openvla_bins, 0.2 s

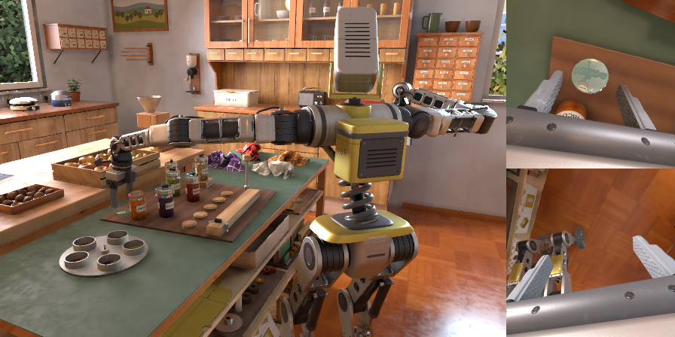R 574 -102 1548, -1 96 28, 96 -7 27, 110. L -469 114 1381, -11 95 31, 32 -26 91, 73. Base. Camera 555, 1 -96 -28

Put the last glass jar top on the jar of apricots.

128 128 128 128 128 128 255 128 128 128 128 128 128 170 128 128 128
